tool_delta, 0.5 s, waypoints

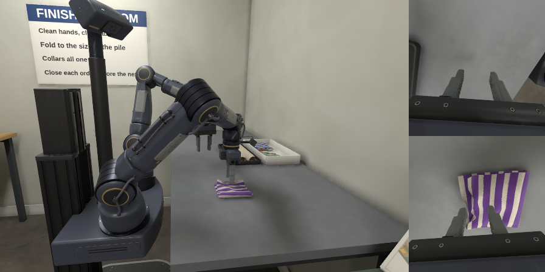R 110 356 824, 0 100 -2, 15 -2 -99, 38. L 2 300 1038, 0 100 0, -92 0 -40, 46. Base. Camera 401, 0 22 97, 100 -1 0

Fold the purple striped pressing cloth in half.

R496527501505500500474 L500500500 B501500500
